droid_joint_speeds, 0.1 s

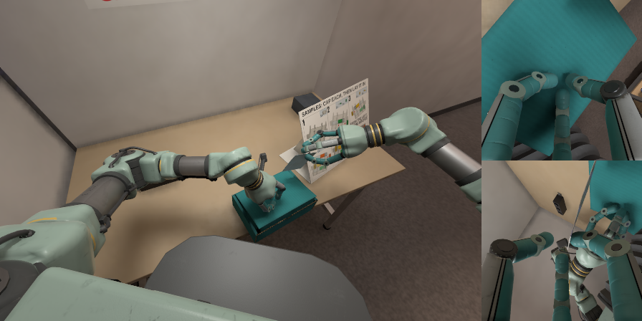R joints 62 46 -62 91 -80 72 1, 525 -107 246, 0 86 -51, -99 -7 -12, 24, tips 0 -20 146, 18 10 146, -17 10 146. L joints 57 26 -78 120 -155 89 -2, 421 -29 111, 21 -44 -88, 38 -79 48, 12, tips 0 14 147, 13 -7 147, -12 -6 146. Torso joints 434. Base. Camera 102 14 665, 63 12 -76, 19 -98 0

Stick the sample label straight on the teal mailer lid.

[0.00, 0.00, 0.00, 0.00, 0.00, 0.00, 0.00, 0.83, 0.000, 0.000, 0.000, 0.000, 0.000, 0.000, 0.000, 0.000, 0.000, -0.09, 0.00, -0.02, -0.08, -0.04, -0.10, -0.03, 0.91, 0.000, 0.000, 0.000, 0.000, 0.000, 0.000, 0.000, 0.000, 0.000, 0.000, 0.000, 0.000, 0.00]
